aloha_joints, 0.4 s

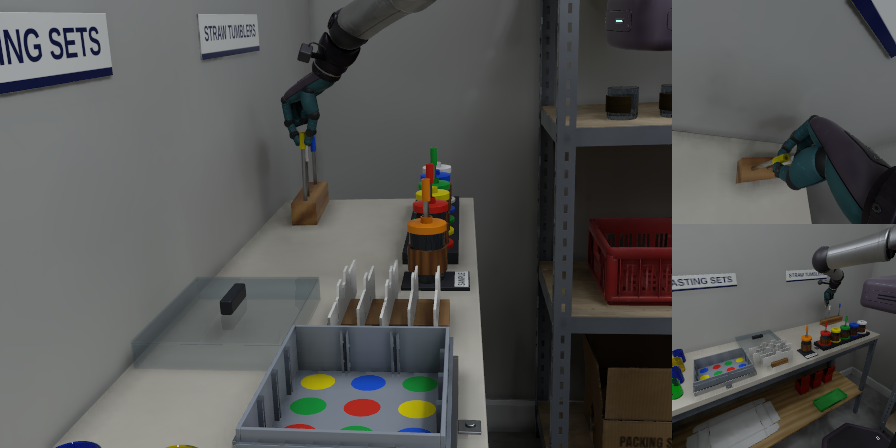R joints -15 98 -78 71 120 46 -45, 687 -237 169, 0 0 -100, 89 -45 0, 2, tips 15 34 124, 16 57 125, 7 44 67, -10 41 59, -21 40 53. Torso joints 898. Base. Camera 373 1251 385, 16 -95 -25, -99 -16 -5
[-0.256, 1.719, -1.360, 1.242, 2.101, 0.802, -0.780, 0.02, 0.015, 0.034, 0.124, 0.016, 0.057, 0.125, 0.007, 0.044, 0.067, -0.010, 0.041, 0.059, -0.021, 0.040, 0.053, 0.898, 0.000, 0.000, 0.000]

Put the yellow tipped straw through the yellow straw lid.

[-0.471, 1.616, -1.391, 1.611, 2.095, 0.907, -0.842, 0.00, 0.016, 0.039, 0.122, 0.017, 0.052, 0.124, 0.007, 0.044, 0.066, -0.011, 0.042, 0.058, -0.021, 0.040, 0.053, 0.896, 0.000, 0.000, 0.000]
